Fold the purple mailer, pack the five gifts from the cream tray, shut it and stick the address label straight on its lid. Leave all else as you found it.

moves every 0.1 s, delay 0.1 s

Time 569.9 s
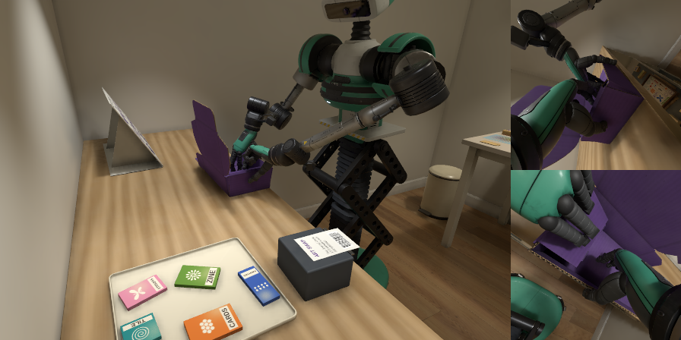C523 R496610513528595517417532454075t520518626i521605625m504612624r488607621l472603603e526583594 L495604482437578508528531409047t516483625i524416625m506426626r490460566l478461559e589527422

L491509499486492502500t499494499
L493508498487492502500t499492499i500505500m500504499r500499498l501500498
L495507499489493502500t499492499
L495507499490493501500t500491499i500505500m500504499r500499498
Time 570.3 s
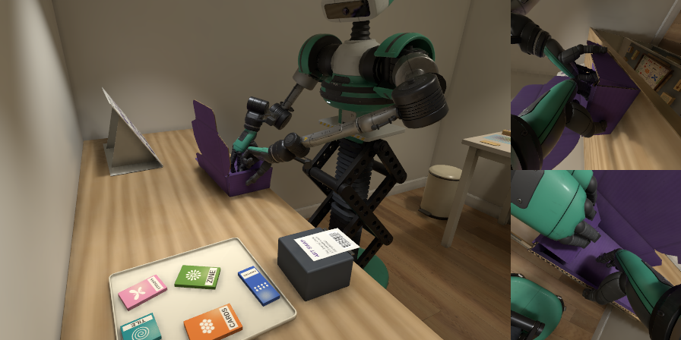C523 R496610513528595517417532454075t520518626i521605625m505612624r488607621l472603603e526583594 L493607481436576486537515408043t515482624i523419625m506428625r490459564l479461558e592535422

L494507498490493501500t500490499i500505500m500504499l500500499
L494507497490493501500t500490499i500505500m500505499r500500498
L495507497491493501500t500488498i500505499m500506499l500500499
L495507497493495500500t500488498i500506499
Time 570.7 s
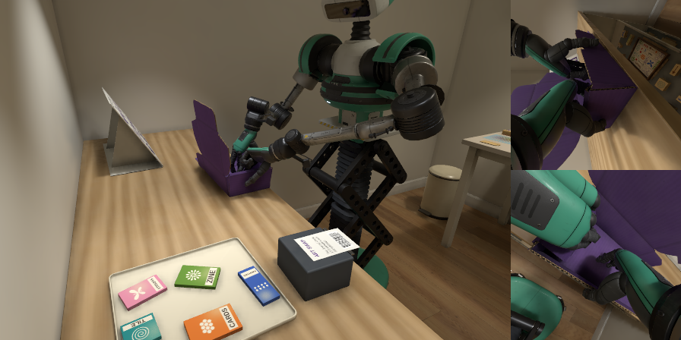C523 R496610513528595517417532454075t520519626i521605625m505612624r488607621l472603603e526583594 L492608480437571468547502412039t515479624i523422625m506430624r490459562l479461556e592542424

Lt501487498m500507499
L496505496t501485498i500505500l500499499
Rt500503500 Lt501484497i500506500m500507498r500500499
Rt500504500
Rt500505500 L496506495t501482496i500507500m500508498l500500499
L496506495498498499500
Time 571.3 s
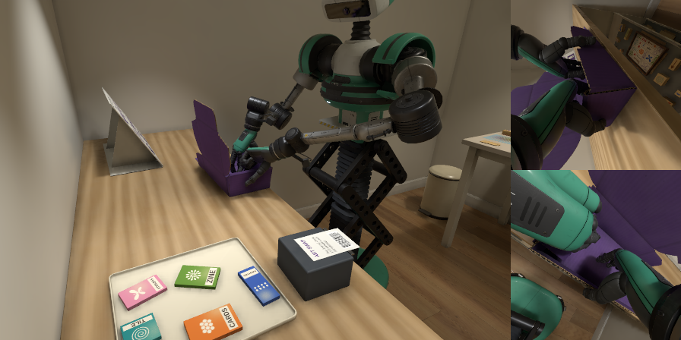C523 R496610513528595517417532454073t520521626i521605625m505613624r488607621l472603603e526583594 L492608480437571467547501412037t515479624i524423625m506430625r490459561l479460555e592542424

Rt500502500 L496506494t501480495i499508499m500509497r499499499
L496506494
Rt499501500m500499501 L496507493t502479495i499509499m499511497r500499499
L497506492t502478494i499510498l500500499
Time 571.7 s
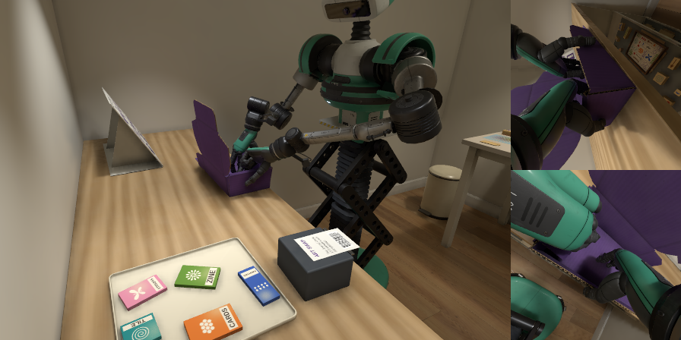C523 R496610514528595517417532454072t520521626i521605625m505613624r488607621l472603603e526583594 L492608480438571466548500412036t515478624i523423625m506430625r490459560l478460555e592543424

L497506492500500500500t502477494m500512497r500500499
L497505492501501500500i499512498m500513495
L498505491502502500500t502477493m500514495r500500499
L498504492502503501500
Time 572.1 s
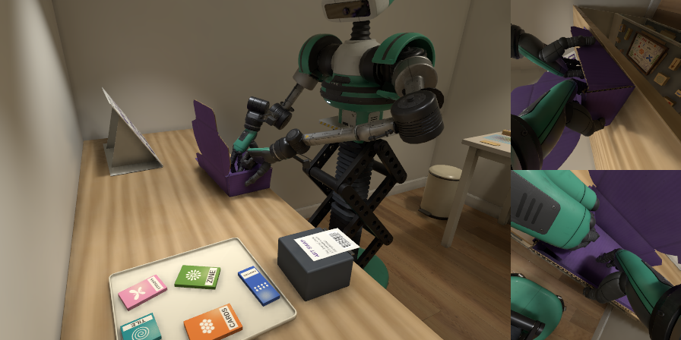C523 R496610513528595517417532454073t520521626i521605625m505613624r488607621l472603603e526583594 L492608479436571469546502411035t515475623i523422625m506429625r490459559l478460554e593542423

L499504492503503501500t502477493i499515498m500516494l501499499
L499503492503503501500
L499503492503503501500t502477493i499517497m500518493r500499499
L500503493503504501500
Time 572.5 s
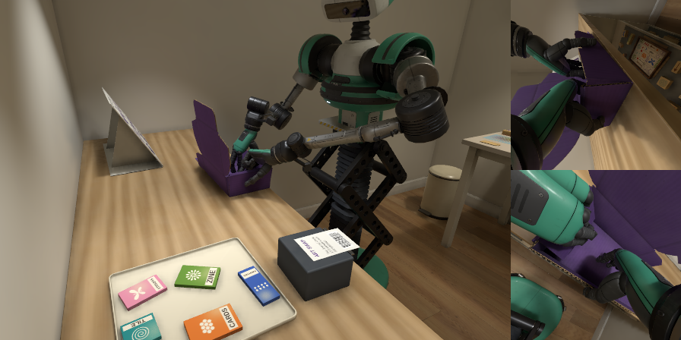C523 R496610513528595517417532454073t520521626i521605625m505613624r488607621l472603603e526583594 L492608479433570476541508409033t515472623i523421625m506428625r490458559l479459553e596541422

L500503494502503501500t502477492i499519496m500520492
hold
Lt501477492i499520496m499521491r499500499l500500499
Lt501476492
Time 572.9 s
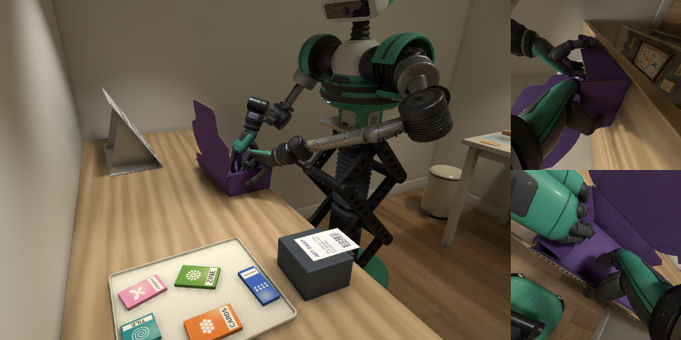C523 R496610513528595517417532454072t520521626i521605625m505613624r488607621l472603603e526583594 L492608478431569480537511408030t516471623i523422625m505430625r490458557l478459552e597541422

Rt499504499 Lt501475491i499521496m499522491
Rt499512499 Lt501474490r500500499
Lt501473489i498521495
Rt499509499 Lt501472489i498521495m500522490r500499499
Rt499507499
Rt499505499 L499504496500500499500
hold
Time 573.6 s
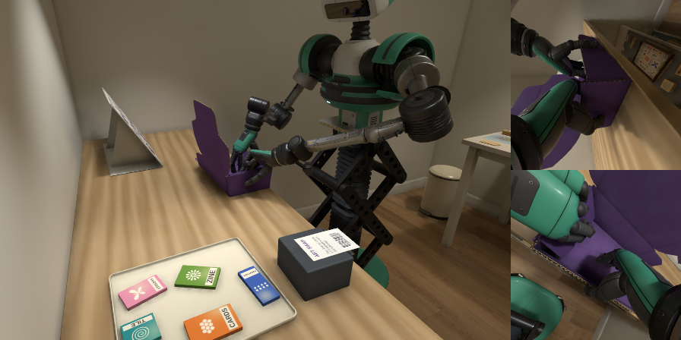C523 R496610514528595517417532454069t520525626i521605625m505614623r488607621l472603603e526583595 L492608478431569481537512408029t517471623i523423625m507430625r490457557l478459552e597541422

hold
hold
Lt500472489i499521495r500500499l500499499
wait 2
L500504496500501499500
L500504496500502500500
L499503496501502500500
hold
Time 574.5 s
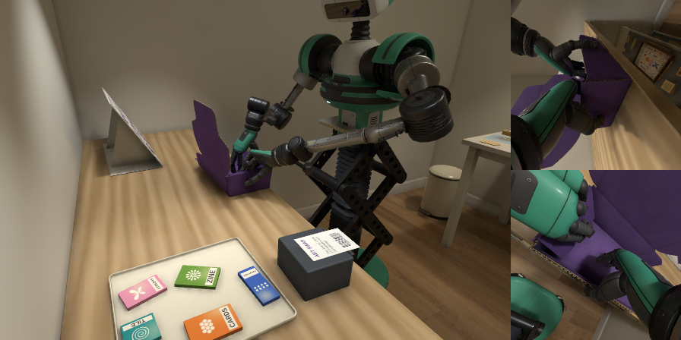C523 R496610513528595517417532454069t520525626i521605625m505614623r488607621l472603603e526583595 L492608478430569483536513408029t517471623i524423625m507430625r490457556l478458551e597541422

L500503497501502500500
hold
L499503497
L499503497500501499500t499472489
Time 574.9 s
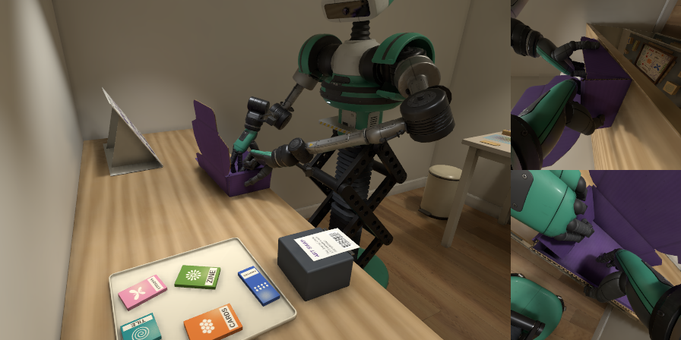C523 R496610513528595517417532454069t520525626i521605625m505613623r488607621l472603603e526583595 L492608478429569484535515407028t517470623i524424625m507430625r490457556l478458551e597541422

hold
hold
R500505502t499504500 L499501500501501498500t498479493i499515497m499517493
R500502502t500501500i500501500m500500501l500501500 L499500503502501496500t499493498i500505499m499506498
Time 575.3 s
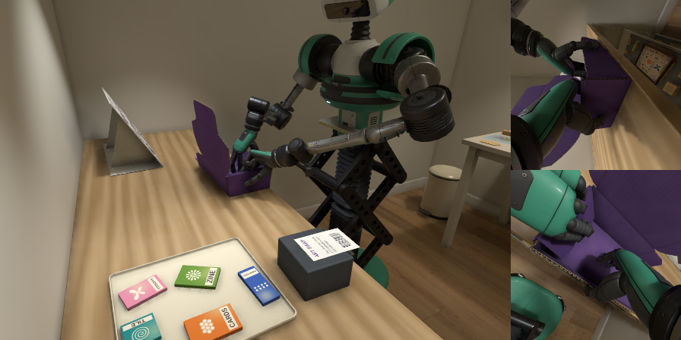C523 R496610514528595517417532454069t520525626i521605625m505614623r488607621l472603603e526583595 L492608478430569485535515407028t517470623i524424625m507430625r490457556l478458551e597540422

R501498502t500499500m500499500 L499499505503502495500t500501500i500499500m500499500
R502495502t500498500i500501500m500499500r500501500 L499498506504503496500i500498500m500498500
R502491503t500497500i500501500l500502499 L501496506506504496500t500500499i500498500m501497500
R503487503t499495500m500499500l500501499 L503494504508505496500t500501500i500498500m501497500
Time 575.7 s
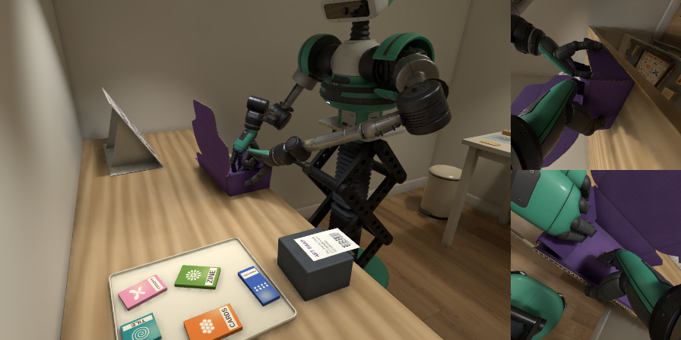C523 R497609514530594518418535454071t520524626i521606624m505613624r487607621l472604602e525583594 L492607480434574491533518408034t517474623i524421625m507429625r490457556l478458551e593534422

R504485503t497486499m500496501e494496499 L503493502509505497500t499506500i500495500m500493500r500501501l500501501
R503483503t496477499m500495502r500499500 L503494501509505497500t499511501i500494500m500493500r500501502l500500503
R500476507t497470498m500495501l500499501 L502496501507504497500t498512501i500495500m499495500r500502506l500501504
R497469511t498477498l500498502 L501498501505503498500t499507501i500496500r500501504l501502506
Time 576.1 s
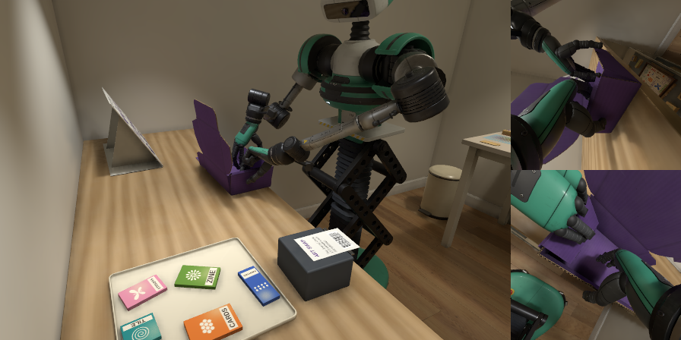C523 R498600516531593518418535454092t517500625i521606624m505609625r487607621l472605602e523582594 L494604482437577506527530409052t516484624i523414625m507421625r490459559l478458553e589527422

R491467515498501499500l500499501e484487509 L501499500t499502501r500503504
R486469518495502499500t499496499m499499500l500501500e480481522 L501500500t500499500i500499500r500502503l500501502
R479479522491503499500e485481536 Li501501500r500501503l500500502
R475490523486505498500e495484546 Lt500499500i501502500
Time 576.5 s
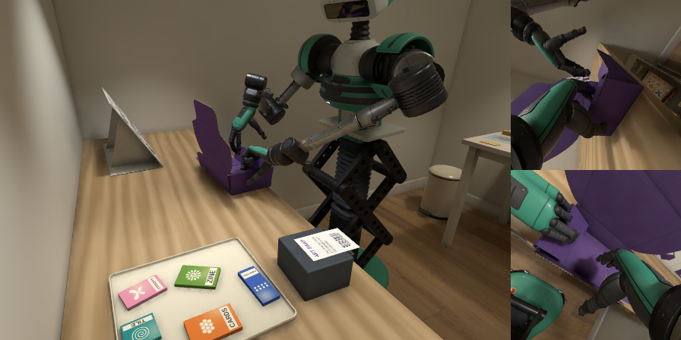C523 R492587524531594510417532454096t516487623i521606624m504607625r487607621l472603603e516575603 L494604482438578509526532409055t515486624i523412625m506421625r490461563l478460558e589527422

R473498523484506497500e508491545
R472499523483506498500e517497539 Li500503500r500499501
R472500523483506498500 Lr500499501l501501501
R472500523483506498500 Li500503500r500499501
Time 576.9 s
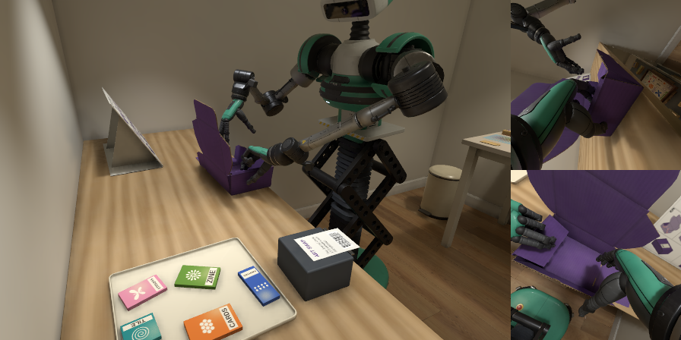C523 R482587531534593487415525454096t515488623i521606624m504607625r487607621l472603603e522573620 L494604482438578509526532409054t515486624i524413625m506421625r490460565l478460559e589527422

R472500523483506499500
R473501523483506499500 Lr500500501
R475504523483506498500 Li500503500
R478508521483506498500
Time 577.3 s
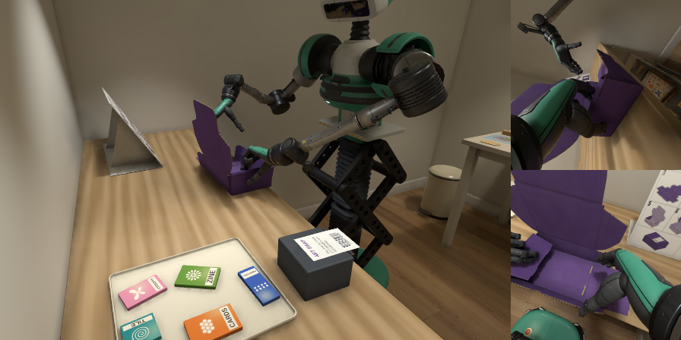C523 R470586540534586461412515456096t515488623i521606624m504607625r487607621l472603603e531574628 L494604482438578509526532409053t515486624i524414625m506421625r490460566l479461560e589527422

R482513519483506499500
R487518517483506499500 Li500502501
R491523516483507498500
R495527515483507498500
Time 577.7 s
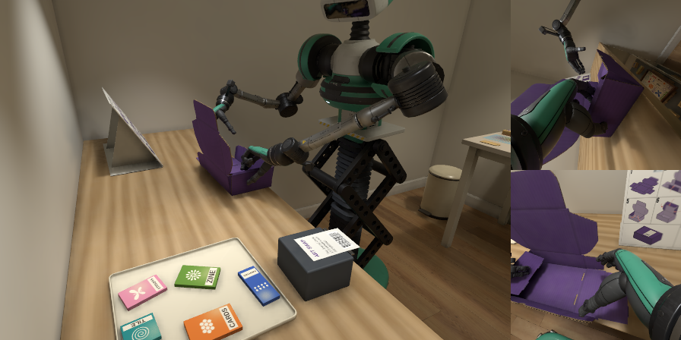C523 R463592548532572438408506461096t515488623i521606624m504607625r487607621l472603603e542579629 L494604482438578509526532409053t515486624i524415626m506421625r490460566l479461560e589527422

R497529514483506498500
R497527513484506498500
R498517508490504499500
Li501501499
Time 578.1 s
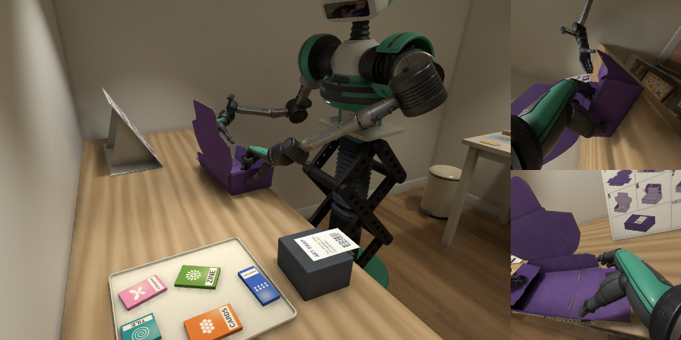C523 R461603553527553420405501468096t515488623i521606624m504607625r487607621l472603603e552585624 L494604482438578509526532409053t515486624i524415626m506421625r490460566l479461560e589527422

hold
R500500499
Li500501500
R500500500
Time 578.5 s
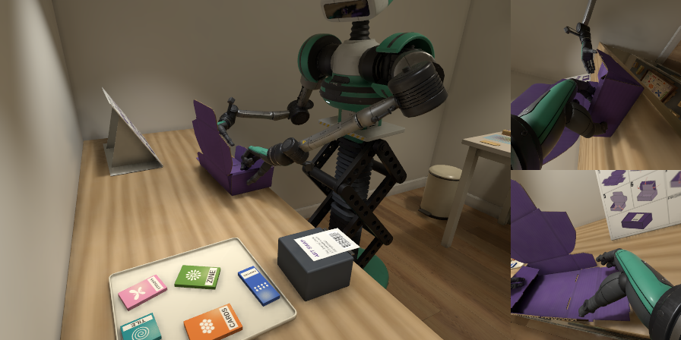C523 R461604553527553419405500469096t515488623i521606624m504607625r487607621l472603603e552585624 L494604482438578509527531409053t515486624i524415625m506421625r490460566l479461560e589527422

L501499501
Li499501500
hold
hold
Li500500501
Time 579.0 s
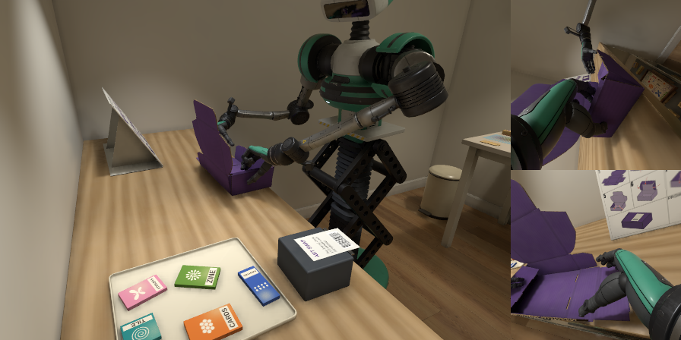C523 R461604553527553419405500469096t515488623i521606624m504607625r487607621l472603603e552585624 L494604482438578509527531409053t515486624i523415625m506421625r490460566l479461560e589527422

Rt500499500i500501500
Rt500494497i500508496m500504498r500502499
Rt500485492i500517490m500513493r500509496l499506496 Li501500500
Rt501480486i500521485m500519487r500515491l498513490 Li501500499
Rt500482486m500518486r500516489l498516487
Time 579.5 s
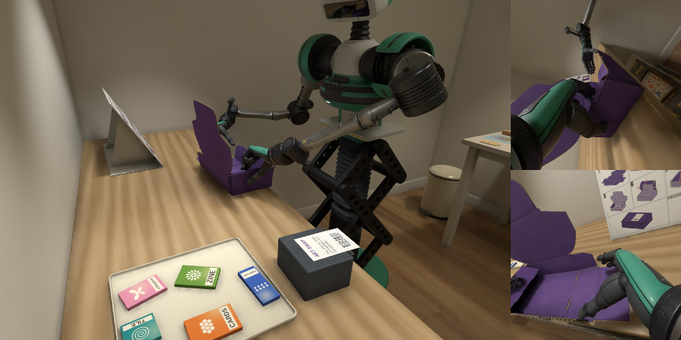C523 R461604553527553419405500469096t516478618i521615620m504615621r487612619l472605602e552585624 L494604482438578509526531409053t515486624i524415626m506421625r490460566l479461560e589526422

Rt499490491i500511490r500515488l498517485
Ri500505495m500506495
Rt500498497r500506495 L501500501
Rt500499499l499504495
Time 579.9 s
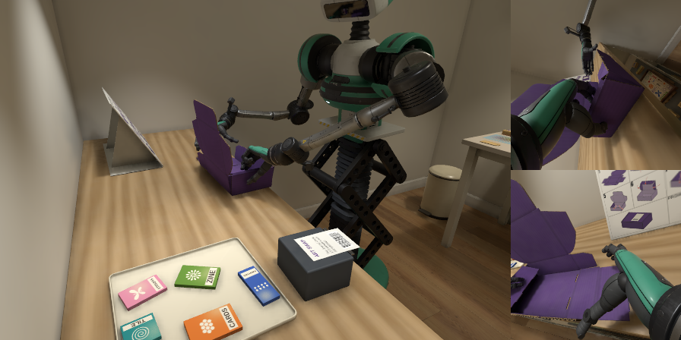C523 R461604553527553419405500469096t515464607i521630608m503630608r487629606l470622587e552585624 L494604482438578509527531409053t515486624i524415625m506421625r490460566l479461560e589527422

Ri505508494m501495507r496500502l491503496
Ri505509493m501496506r496501501
Ri504508494m501498505r497502501
Ri501505496m500504501r499504498 Li500501500
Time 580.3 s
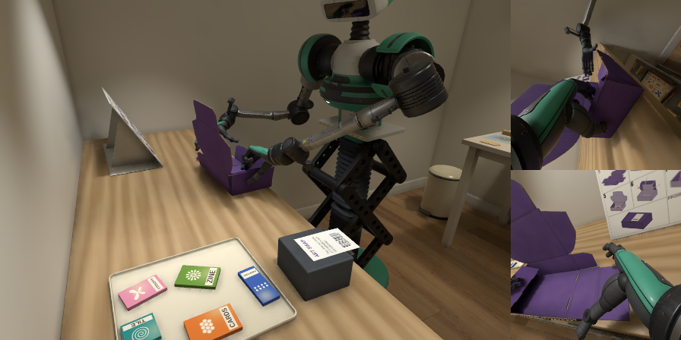C523 R461604553527553419405500469096t515463606i526639601m504627614r484632606l462625583e552585624 L494604482438578509527531409053t515486624i524415625m506421625r490460566l479461560e589527422

Ri501504496m500505500r500504498
Ri501503497m500506499r499505497
Rm500506498
Ri500501499m500506498r500504498
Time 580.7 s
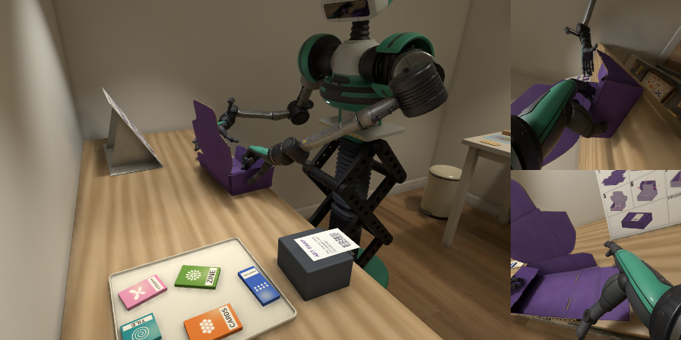C523 R461604553527553419405500469096t515463606i527643597m504634613r483638603l461625583e552585624 L494604482438578509527531409053t515486624i524415625m506421625r490460566l479461560e589527422

Rm500506498r500504497 Li499501501
Rm500505498r500504497
Rm500505497r499504496
Rm500505497
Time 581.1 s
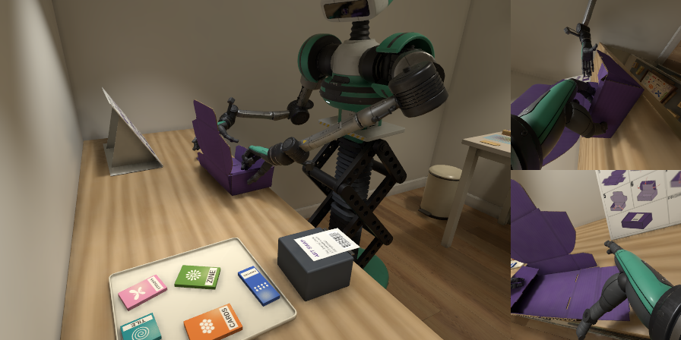C523 R461604553527553419405500469096t515463606i527643597m504641610r483643599l461625583e552585624 L494604482438578509526531409053t515486624i523415626m506421625r490460566l479461560e589527422

Rm500505497r500502498 Li501500500
R501501499i494489509m500487499r505487506l508500500 L499501500498499500500t500496500i501498499m500504500
R503502498 L499502501495497501500t500493499i500501499m500504499r500500499l500500499
R505504497500501500500i496489508 L499504503493496501500i500502500r500499498l500499498
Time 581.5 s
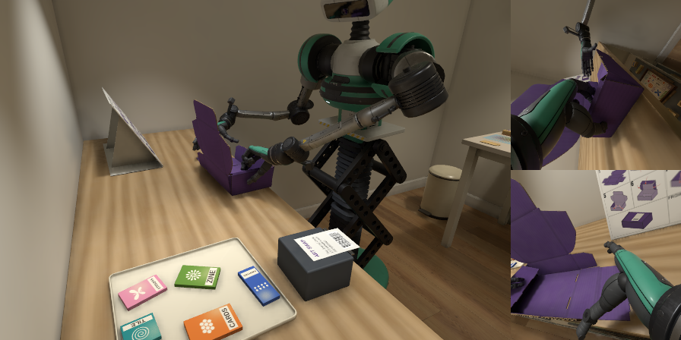C523 R462604553526553419405500469096t515463606i522633605m504631609r487632604l469624585e552585624 L494605482437578503529527408048t515482624i523414625m506424625r490460566l479461559e590528422

R505504496i499495503 L500504503493495501500t500493499i500505500m500503499
R505504496500501500500 L500503504493495501500t501495500i500505500r500500498
R505504495500501500500 L499503503493496501500i500505500m500502500r500500499l500500499
R505504493500501500500 L499503502494497501500t502494499i500504500m500502500r500500499
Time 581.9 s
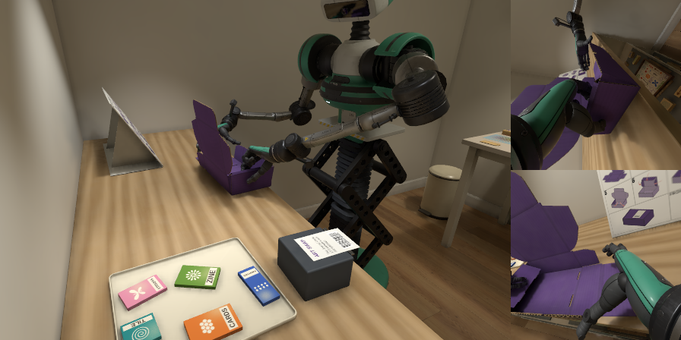C523 R464606551525553419404500470096t515463606i521630607m504630608r487631604l470623585e555586623 L494606483436577493534519408044t514480624i523417625m506426624r490460564l479460558e592533422

R505504490 L500503501496497501500t502492499i500505500m500503500l500500499
R505504488 Lt502491499i500505500m500504500r500500499
R505504486 Lt503490499i500506500m500504500r500499498l501500498
R504504488 L499501500t503488498i500506500m500505499
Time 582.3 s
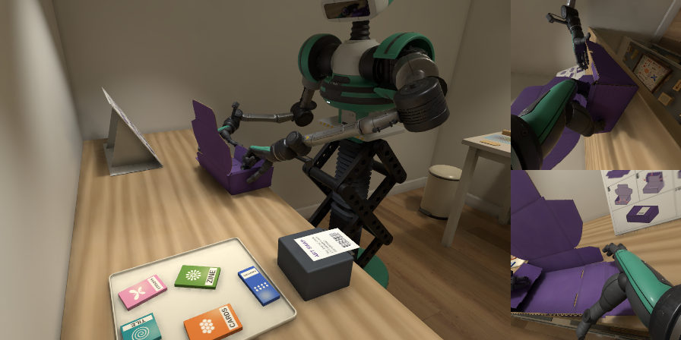C523 R466607547525553419404500471096t516463606i521630607m504630608r487631604l470623585e556587622 L494606483436576488536516408041t514480624i523419625m506428625r490459562l479460557e593535422

Lt503486498i500506500m500505499r500499498l500499498
Rt499501500 Lt504484497i499507499m500506498r500500497l500500498
R500500500 Lt503489498i499506499m500504499l500500498
Rt500501500 Lt503492499i500504500m500503500r500499497l500499498
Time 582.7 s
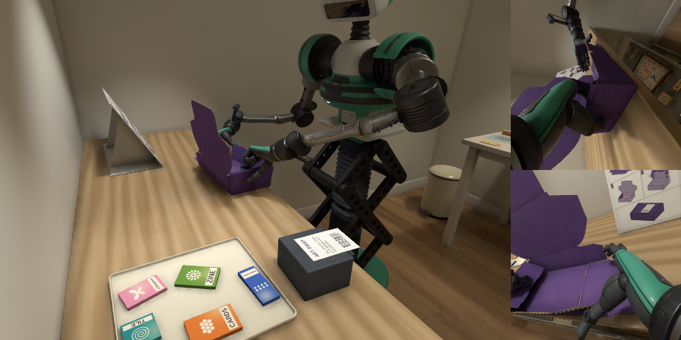C523 R466608545525553419404500471096t515463606i521630607m504630608r487631604l470623585e556587621 L494606483436576488536516408038t514478624i523421625m506429625r490459559l479460554e593535422

Lt503495499i500502500m500502500l500499498
R499500500 Lt502497500i500501500m500501500l500499499
R494500497 Lt502497500i500501500r500500501l501501501
R489500495500499500500 Lt502498500m499500500r500501503l501501503
R487500494500498500500 Lt501498500i500501500r500501504
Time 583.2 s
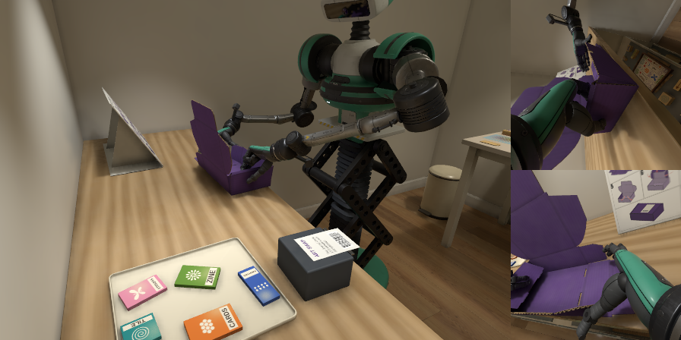C523 R465608544525553419404500471096t515464606i521630607m504630608r487631604l470623585e554587620 L494606483436576488536516408040t515479624i523420625m506429625r490458558l479459553e593535422

R487499493500497500500 Li500501500m500499500l500501503
R490499493500496500500t500501501 Lr500501502
R494500493500495500500 Lt500499500i501501500r500501502
R498500493500493500500 Ll500500501
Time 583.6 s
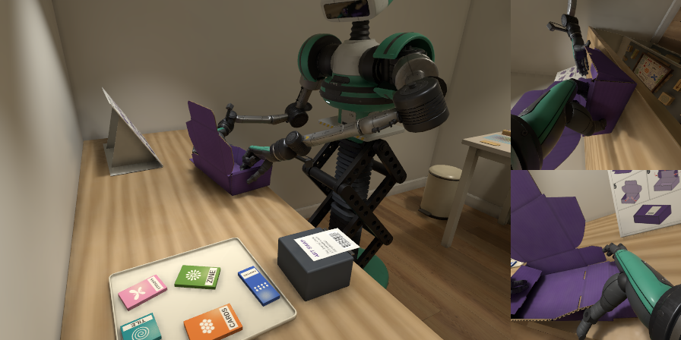C523 R460608541530553420406500465096t515464606i521630607m504630608r487631604l470624585e547587617 L494606483436576488536516408041t515480625i523419625m506428625r491459562l479461556e593535422

R500499493500491500500 Lr499500502l500500501
R502500493500490500500t500500501 Ll500500501
R503500494500491500500
R502500496500494501500
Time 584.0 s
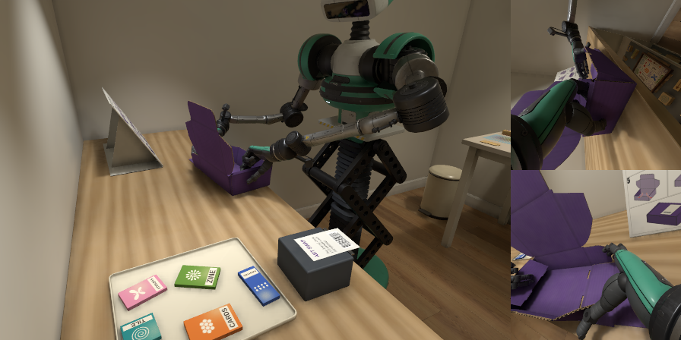C523 R461608538540553425412500453096t515464607i521630607m504630608r487631604l470624585e541586616 L494606483436576488536516408042t515480625i523419625m506428625r490460564l478461558e593535422

Rt501500500
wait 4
Rt500500499
R501500499
hold
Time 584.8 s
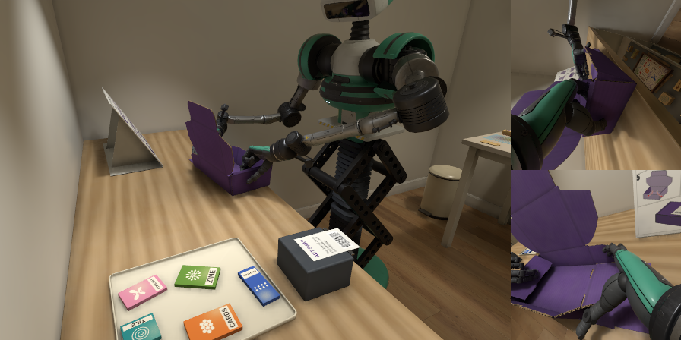C523 R461608538542553426414500450096t515463606i521630607m504630608r487631604l470624585e540586615 L494606483436576488536516408042t515480625i523419625m506428625r490460564l478461558e593535422

hold
hold
R497500505500504500500t500501501
R493500509500508500500
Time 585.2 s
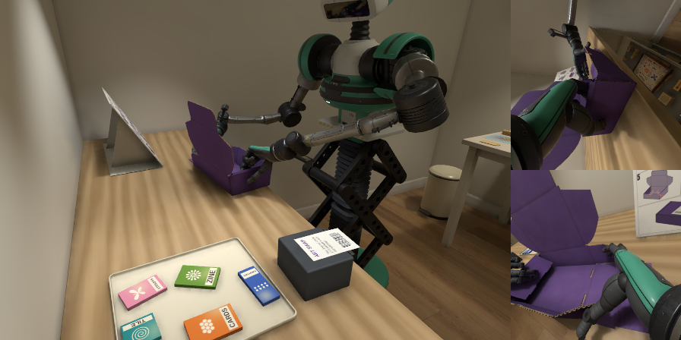C523 R461608538541553426412500452096t515463605i521630607m504630608r487631604l470624585e541586616 L494606483436576488536516408042t515480625i523418625m506428625r490460564l478461558e593535422

R491500510500508500500
R491500507500505500500 Lt499498499
R489500502
R488500496500498500500
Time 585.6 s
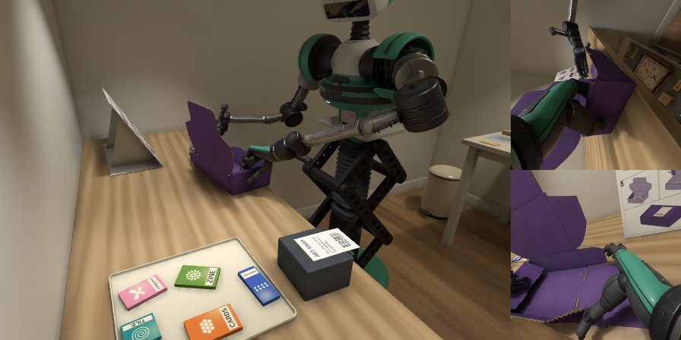C523 R457608541535553422409500459096t515464606i521630607m504630608r487631604l469624585e542586616 L494606483436576488536516408042t515480624i523418625m506428625r490460564l478461558e593535422

R491500494501495500500 Lt499494500i501503500m500502500r500500499l501500499
R494499494501493500500 Lt500491499i500505500m500504499r500500497l501499498
R499499493500491500500 Lt500491499i500506500
R502500493500490500500t500501501 Lt499494499i500505500m500502499r500500497l501500498
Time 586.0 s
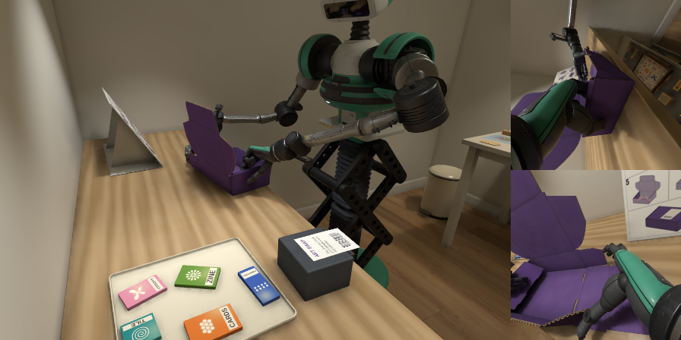C523 R454608539542553427413500450096t515464606i520631606m504630608r487631604l469624585e534584613 L494606483436576488537516408039t515478624i523419626m506430625r490460562l479460556e593535422

R504500493500490500500 Lt499495499i501503500r500500497l500500498
R504500493500490500500i501496503 Lt499496499m500499500r500499498
R504501494500493499500i501493505 Lt499497500i501501500
Ri501491507 Lt499497500r500499501l500500501
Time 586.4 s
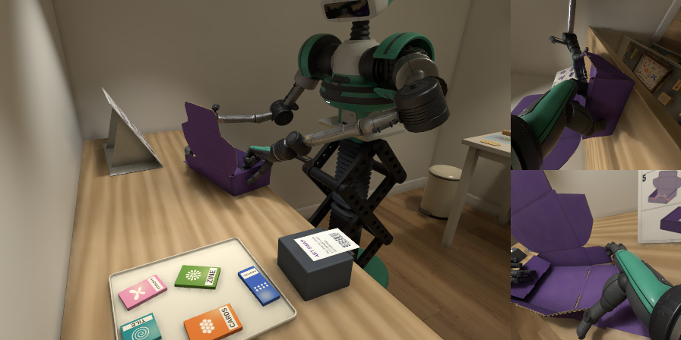C523 R455607537550552431420499440096t514464606i522636602m504630608r487631604l469624585e530582610 L494606483436576488537516408041t515480624i523419626m506429624r490459560l478460554e593535422

R503503498501498499500t501500500i500490507 Li501500500r500500502
Ri499489508 Lt499497500m500499501r500500502l501500502
Ri498489508 Lr500500502
Ri497488508 Lt499497500i500501500r500500502l501501502
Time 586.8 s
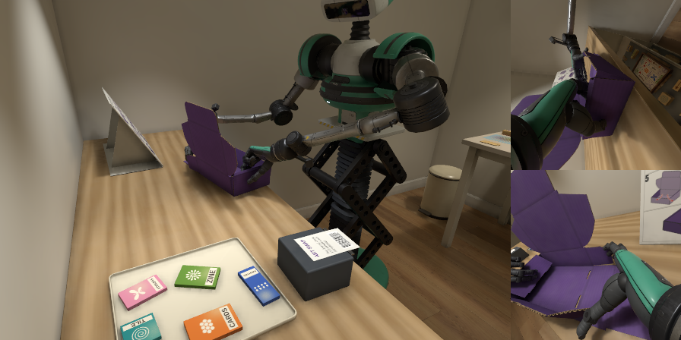C523 R455607537550553431420498440096t515464606i523633604m504630608r487631604l469624585e530582610 L494606483436576488537516408042t515481625i524419626m506428625r490459562l479460556e593535422

Ri497488508
Ri497487508
Ri501507492m500511495r497497505l500501500 Lr500500501l500500501
Ri504513487m500505499r497498504 Lt500498500
Ri505513487m501501503r497499503
Ri503505495m501495507r499503499
